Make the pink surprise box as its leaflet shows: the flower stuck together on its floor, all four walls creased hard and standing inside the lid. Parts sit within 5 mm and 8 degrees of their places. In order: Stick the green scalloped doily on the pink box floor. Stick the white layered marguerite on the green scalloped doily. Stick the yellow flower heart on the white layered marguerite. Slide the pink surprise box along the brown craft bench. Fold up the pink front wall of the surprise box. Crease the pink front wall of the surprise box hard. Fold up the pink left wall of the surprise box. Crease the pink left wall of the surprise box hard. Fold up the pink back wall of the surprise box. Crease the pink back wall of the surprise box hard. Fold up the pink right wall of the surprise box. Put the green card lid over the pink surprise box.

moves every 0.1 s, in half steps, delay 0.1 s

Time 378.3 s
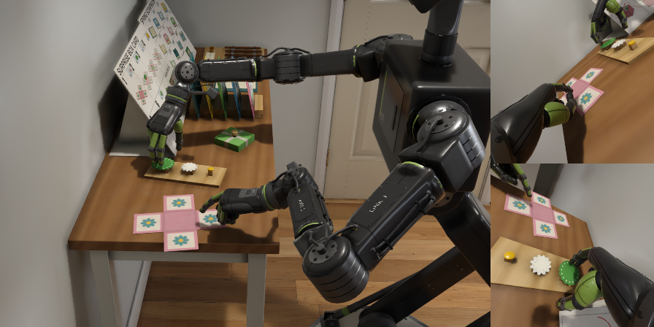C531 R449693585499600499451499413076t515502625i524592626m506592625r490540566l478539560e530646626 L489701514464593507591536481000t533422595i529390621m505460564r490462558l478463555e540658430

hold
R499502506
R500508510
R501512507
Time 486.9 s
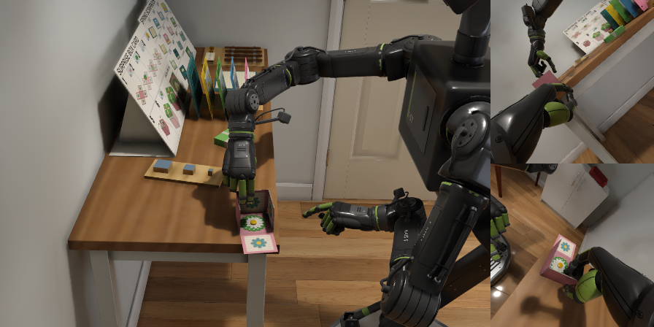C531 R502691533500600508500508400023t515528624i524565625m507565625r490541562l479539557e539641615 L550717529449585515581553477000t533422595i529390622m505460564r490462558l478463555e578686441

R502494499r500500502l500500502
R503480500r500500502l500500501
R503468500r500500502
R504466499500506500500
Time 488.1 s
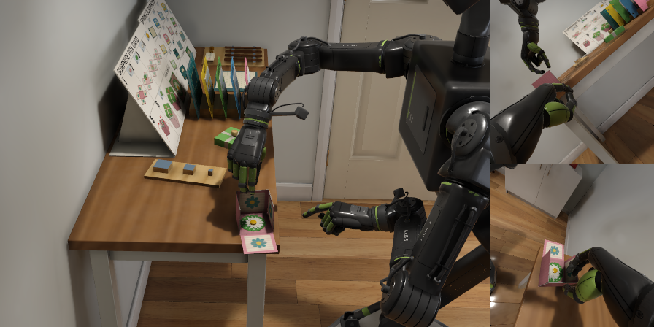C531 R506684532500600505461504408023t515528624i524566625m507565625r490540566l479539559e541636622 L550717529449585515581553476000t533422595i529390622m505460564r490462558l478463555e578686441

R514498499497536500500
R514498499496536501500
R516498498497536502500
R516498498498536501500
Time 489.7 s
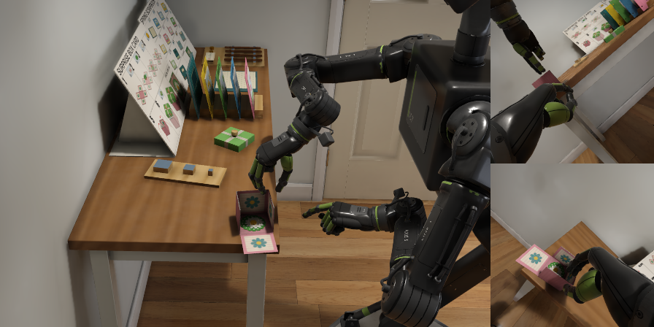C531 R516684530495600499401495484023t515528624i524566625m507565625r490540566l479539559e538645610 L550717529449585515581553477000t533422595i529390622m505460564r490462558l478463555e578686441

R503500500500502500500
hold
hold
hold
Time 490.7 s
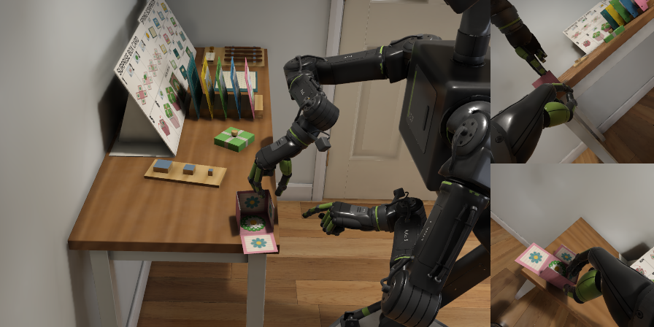C531 R516689530498600500401498485023t515528624i524566625m507565625r490540566l479539559e538646610 L550717529449585515581553477000t533422595i529390622m505460564r490462558l478463555e578686441

R502514499500500500500
hold
hold
Rt500505500i500496500m499496500
hold
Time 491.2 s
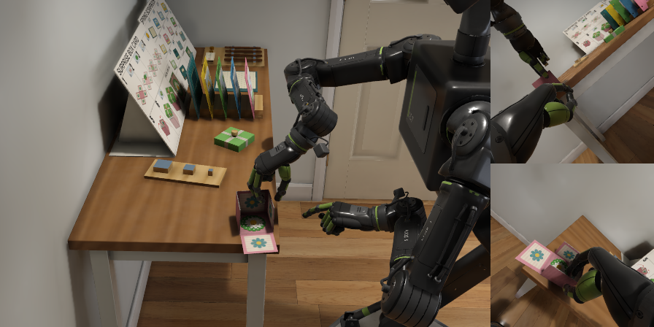C531 R516690530498600500401498485022t515528624i524566625m507565625r490540566l479539559e539647610 L550717529449585515581553477000t533422595i529390622m505460564r490462558l478463555e578686441

Ri500496500m500496500
Rt500504500i500496500m500496500
Rt500504500i500496500m500496500
Rt500504500i500496500m500496500
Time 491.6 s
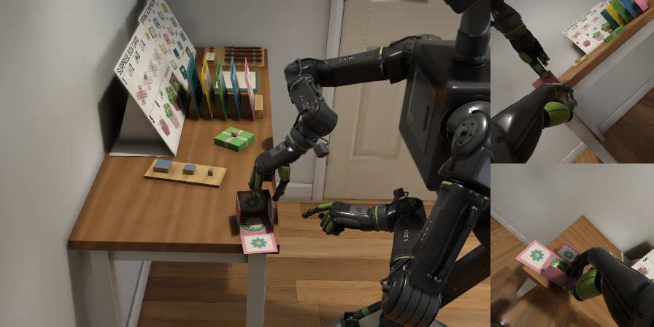C531 R516690530498600500401498485011t515534624i524560625m506560625r490540566l479539559e539647610 L550717529449585515581553477000t533422595i529390622m505460564r490462558l478463555e578686441

Rt500504500i500495500m500496500
Rt500504500i500495500m500496500
Rt500504500i500495500m500496500
Rt500504500i500495500m500496500
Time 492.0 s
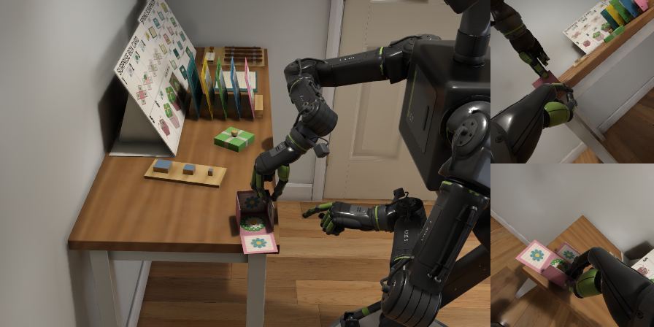C531 R516690530498600500401498485001t515539624i524555625m506555625r490540566l479539559e539647610 L550717529449585515581553477000t533422595i529390622m505460564r490462558l478463555e578686441

R501498502t500501500i499499500m500501500
R500498503500494500500t500507497i499497498m500498498r500500499l500500499
R498498504500486500500t501514494i498495497m499495497r500500497l501500497
R496496508501476502500t502517493i498493496m499493496
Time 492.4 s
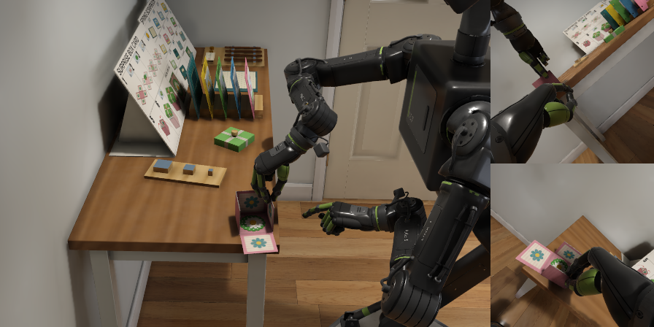C531 R515690530498600500402498482000t515540624i524553625m506554625r490540565l479539559e539647611 L550717529449585515581553477000t533422595i529390622m505460564r490462558l478463555e578686441

R493496511501468502500t502515494i498493497r500500497l501501497
R491498512500464500500i498492497m500493497r500500497l501500497
R490498510498462501500l500500498
R490498510500462503500r500500497l500500498
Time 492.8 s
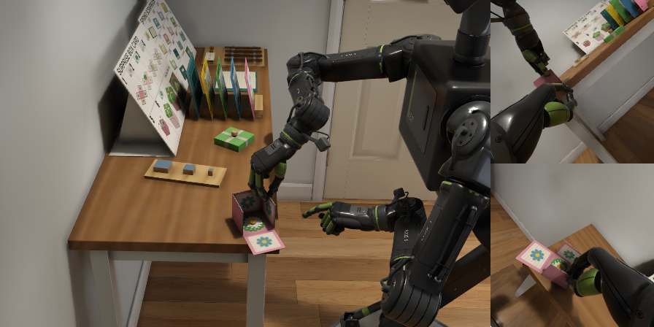C531 R514690532499600500409499459000t515541624i523553625m506553624r490540561l479539555e542644619 L550717529449585515581553476000t533422595i529390622m505460564r490462558l478463555e578686441

R489498509501462502500l500500498
R488498507500462500500r500501497l500501498
R488496507498462501500e508476527
R489496506498460501500
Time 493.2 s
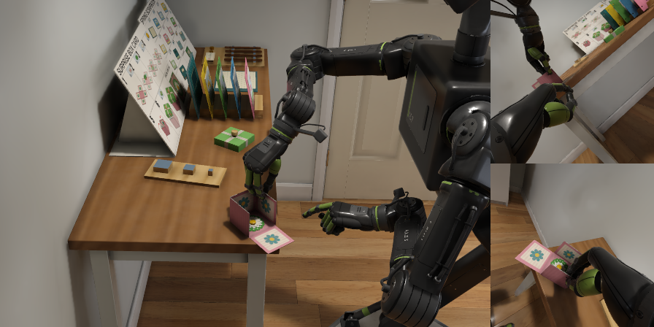C531 R511690533499600499424498435000t515541624i523553625m506553624r490540558l479540553e544640625 L550717529449585515581553476000t533422595i529390622m505460564r490462558l478463555e578686441

R489498506501460502500r499501499l500501499
R486498505501462502500
R487498503501462502500
R486498501500462500500r500501499l500501499
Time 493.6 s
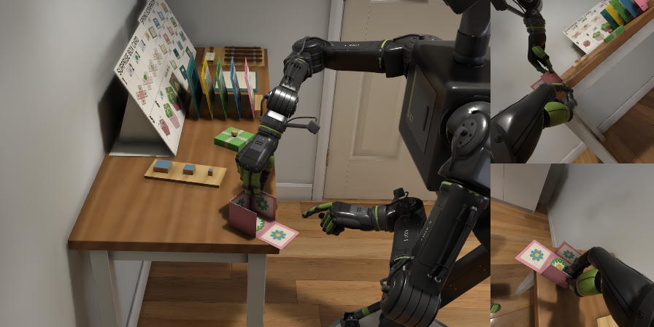C531 R508690535499600499446498416000t515541624i523553625m506553624r490541557l478541552e544636627 L550717529449585514581553477000t533422595i529390622m505460564r490462558l478463555e578686441

R487500500500462500500
R487500500501462502500
R487498500501462502500
R487498500501462502500
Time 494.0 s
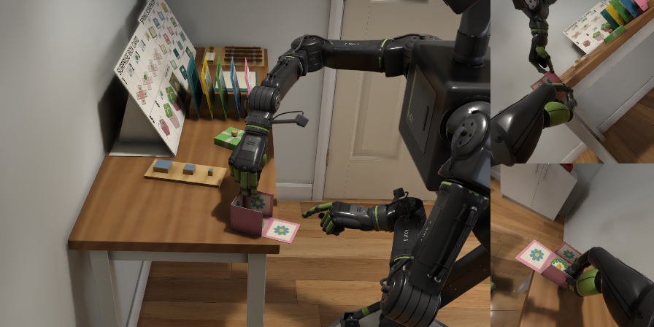C531 R505690535500600498472498404000t515541624i523553625m506553625r490542556l478542551e543636625 L550717529449585514581553476000t533422595i529390622m505460564r490462558l478463555e578686441

R489500499498462501500
R490500503493468501500
R493502511486476501500
R496504518477488503500
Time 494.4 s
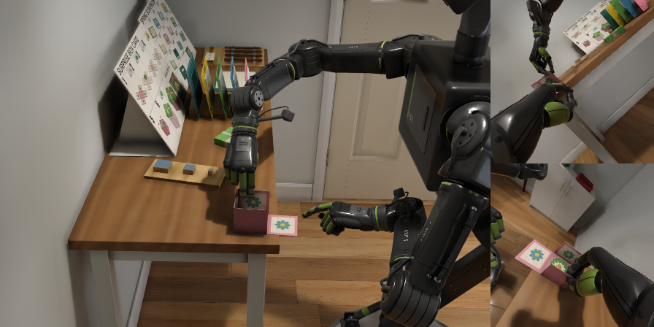C531 R502690535501600492499492400000t515541624i523553625m506553625r490542556l478542551e542640622 L550717529449585515581553477000t533422595i529390622m505460564r490462558l478463555e578686441

R500508523473496501500
R502508522477500500500
R501508514483502501500
hold
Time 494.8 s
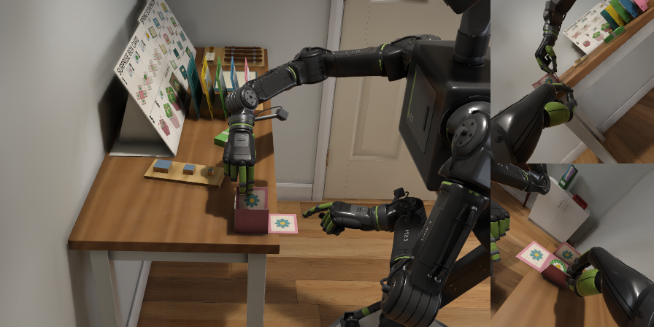C531 R502691538500597475500475403000t515541624i523553625m506553624r490542556l478542551e548647628 L550717529449585515581553476000t533422595i529390622m505460564r490462558l478463555e578686441

hold
hold
R502504499
hold
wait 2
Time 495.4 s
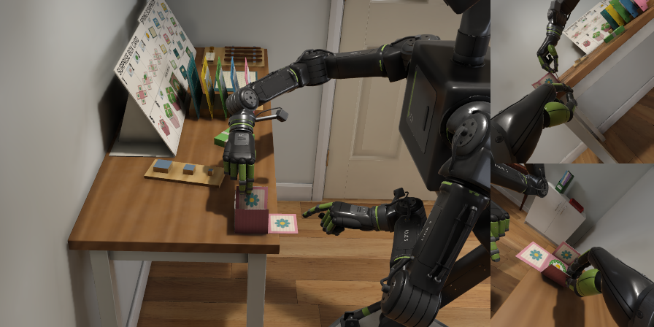C531 R502691538500597474500474403000t515541624i523553625m506553624r490542556l478542551e548647628 L550717529449585514581553476000t533422595i529390622m505460564r490462558l478463555e578686441

L489504489500504500500
L474510477500508500500
L459510464500512500500
L452502458500514500500
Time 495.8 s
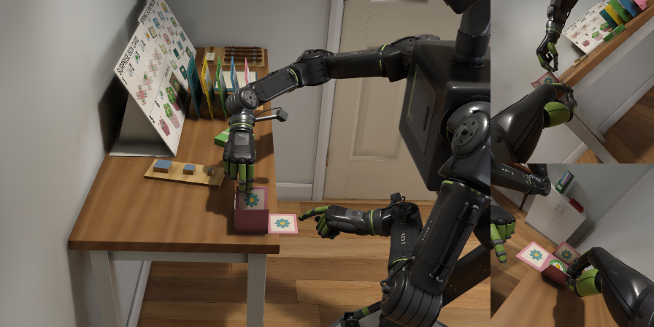C531 R502691538500597474500474403000t515541624i523553625m506553624r490542556l478542551e548647628 L545719525450585517580553472000t533422595i529390622m505460564r490462558l478463555e576681434

Rt501514495r500501500 L465476471500510500500e481454456
L483450488e480468478
L488438497e481476489
L483436498e481478492
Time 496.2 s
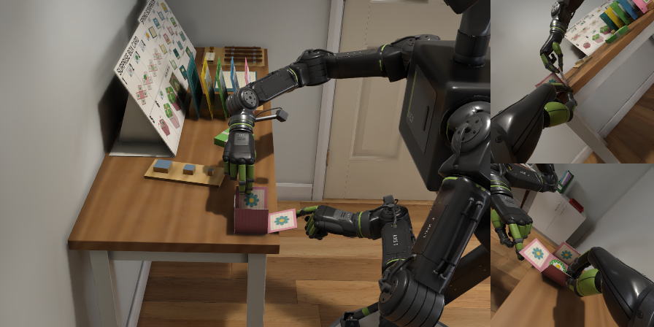C531 R502691538500597474500474403000t515541624i523553625m506553624r490543556l478542551e548647628 L539711521451585519579553468000t533422595i529390622m505460564r490462558l478463555e572673428

L470446498501500502500e478476492
L461460495e478474492
L457482493e483476491
L458504492i500499499
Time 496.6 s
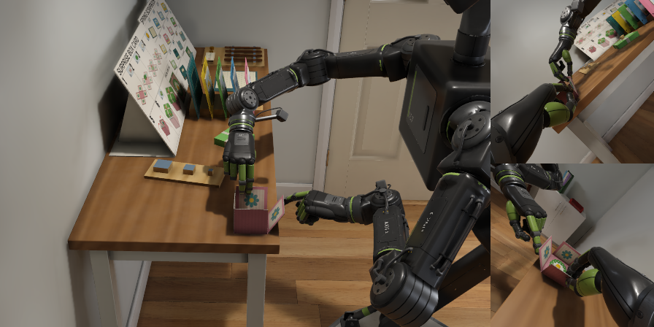C531 R502691538500597474500474403000t515541624i523553625m506553624r490543556l478542551e548647628 L531702520450585520579553469000t533422595i529391622m505460564r490462558l478463555e568668426

L464518490
L469520489
L474520490500500500500
Ri499493497 L479522493
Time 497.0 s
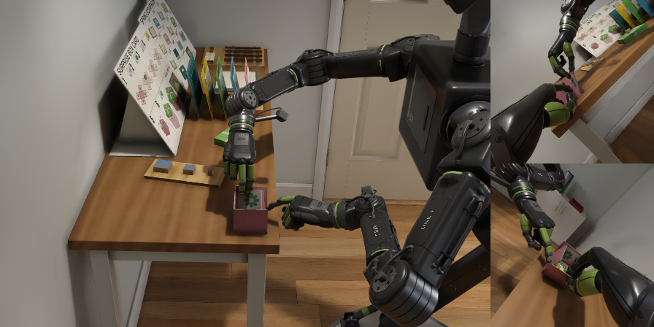C531 R502691538500597474500474403000t515541624i523553625m506553624r490543556l478542551e548647628 L524707518451585520579553468000t533422595i529389621m505460564r490462558l478463555e568666425

L488520497
L496516498i499501501
L502514499
L504514499
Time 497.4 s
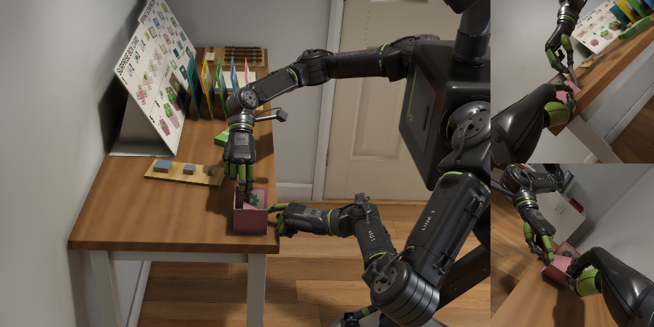C531 R502691538500597474500474403000t515541624i524553625m506553624r490543556l478542551e548647628 L522711518450584520578554469000t533422595i529387620m505460564r490462558l478463555e568667425

Li499503501
hold
L502504499i500505502
Li500506502
Li500507503
Li500508503
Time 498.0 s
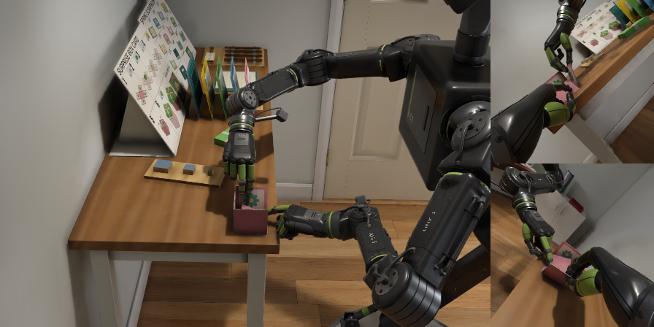C531 R501691538500597474500474403000t515541624i524553625m506553624r490543556l478542551e548647628 L522711518450584520578554469000t533422595i529388620m505460564r490462558l478463555e569667425

Li500508503
Li500509503
Li500510503
hold
Li499510504
hold
Li499510504
hold
hold
hold
hold
Li499510503
hold
hold
Li499511503
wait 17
Rt502514494i498494498m499493496
hold
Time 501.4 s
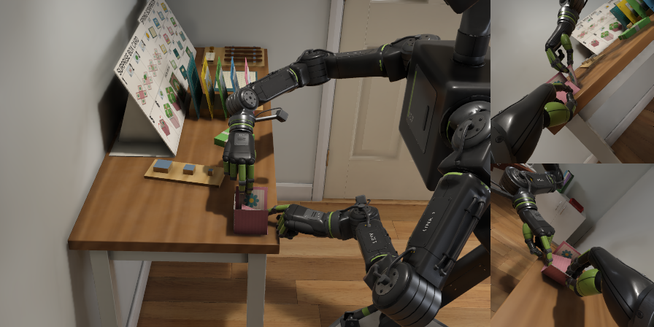C531 R502691538500597474500474403000t515541624i523553625m506553624r490543556l478542551e548647628 L522711518449584521578555469000t533422595i529390621m505460564r490462558l478463555e569667425

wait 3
R503502500500500500500
Li500510504
hold
hold
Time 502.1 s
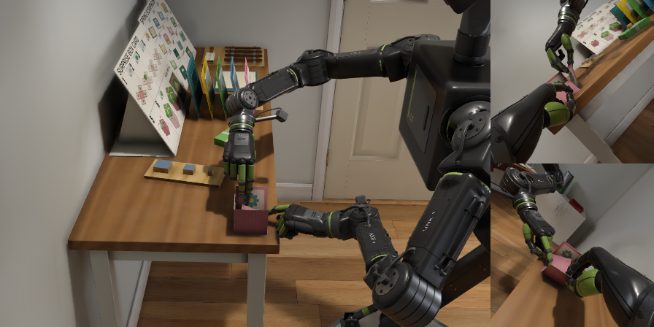C531 R502691538500596474500474404000t515541624i523553625m506553624r490543556l478542551e549647628 L522711517449584521578555469000t533422595i529390622m505460564r490462558l478463555e569667425

Li500509503
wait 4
Li499508502
hold
Rm500494497
Li499510502
hold
L504496499
L504486499i499511503e489490499
L507476499i499510503e489488499
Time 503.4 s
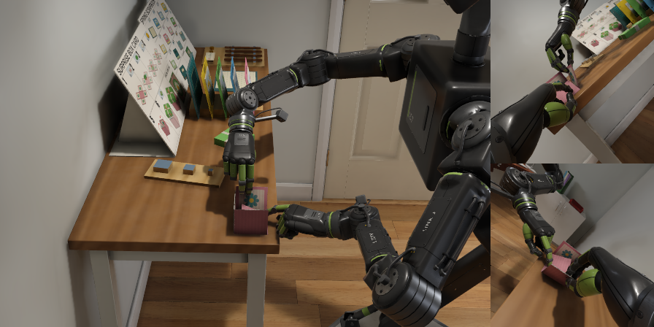C531 R502691538500596473500473404000t515541624i523553625m506553624r490543556l478542551e549648628 L523710517450584520578554469000t533422595i529395622m505460564r490462558l478463555e568667425

R503502498503500500500 L513470500i499505501e493490498
R504502495506500501500 L517466499i500497500
R504500492510500500500t501514495 L526470500i500492498
R503500488517500499500 L538482501i501491498
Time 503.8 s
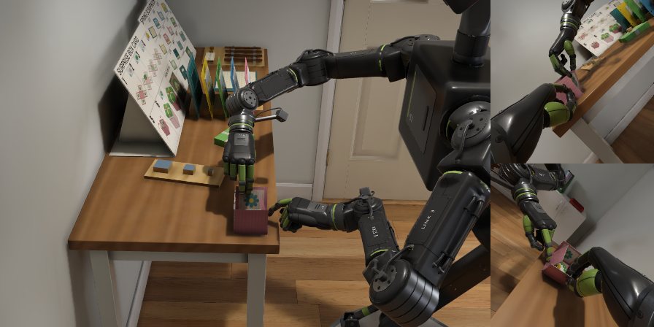C531 R502691538500597476500476403000t515541624i523553625m506553624r490543556l478542551e547646627 L526704517450585520579553469000t533422595i528399624m505460564r490462558l478463555e568665424

R504500482523500500500 L551500501i501493498
R504500479526500500500 L561516503e521526507
R505500481526500500500 L570532509e524534514
R504502482526500500500 L570546512
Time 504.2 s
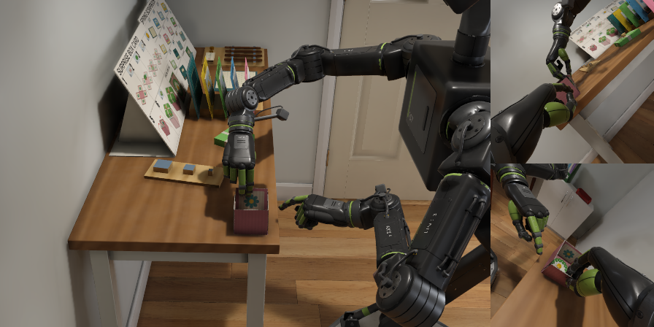C531 R501691535500600491500491400000t515541624i523553625m506553624r490543556l478542551e542640622 L537706518451585520579553469000t533422595i529391621m505460564r490462558l478463555e572671425

R505502484523500500500e476468466 L563554512
R505502486518500501500 L546546510
R504502492513500500500 L531532507
L516516505
